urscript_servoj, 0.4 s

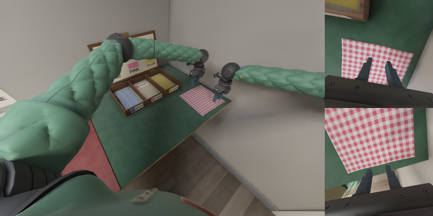R joints 90 46 -103 103 -93 77 -167, 776 -211 901, 0 1 -100, 71 -70 0, 34. L joints 92 13 -107 70 98 -74 103, 919 -58 901, 0 0 -100, 73 -68 0, 34. Torso joints 684. Base. Head 13 48. Camera 143 15 1441, 65 16 -75, 23 -97 0
servoj([1.5758, 0.7951, -1.7970, 1.8026, -1.6272, 1.3444, -2.9165]) # right
rq_move(177) # right
servoj([1.6105, 0.2188, -1.8729, 1.2205, 1.7023, -1.3002, 1.7963]) # left
rq_move(177) # left
set_torso([0.684])
set_base([0.000, 0.000, 0.0000])
set_head([0.2316, 0.8308])

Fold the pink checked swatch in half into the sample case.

servoj([1.5151, 0.7767, -1.8196, 1.7722, -1.6777, 1.2890, -2.9147]) # right
servoj([1.5633, 0.2054, -1.9099, 1.1911, 1.6880, -1.2465, 1.8036]) # left
set_torso([0.682])
set_base([0.000, 0.000, -0.0005])
